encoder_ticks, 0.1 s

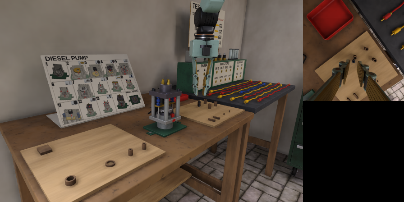R joints 31 35 105 1 41 12, 666 -381 86, -1 2 -100, -69 -73 0, 27. Torso joints 50. Camera 141 435 283, 71 -65 -26, -68 -74 1
2402,2447,3240,2057,2518,2182,27,50

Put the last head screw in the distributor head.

2400,2449,3252,2044,2492,2194,27,50
